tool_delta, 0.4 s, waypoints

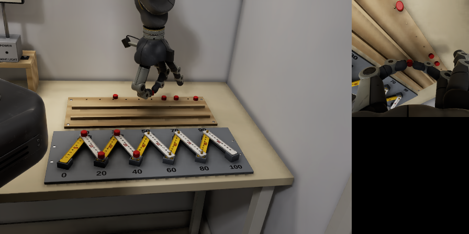R -25 471 937, 4 100 5, 53 -6 85, 11, tips 0 -20 157, 30 111 167, 0 15 160, -30 111 167. Camera 520, 5 50 86, 100 -10 0

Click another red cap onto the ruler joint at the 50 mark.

R450426491501500501496t500502499i500501500m500498499r500499501
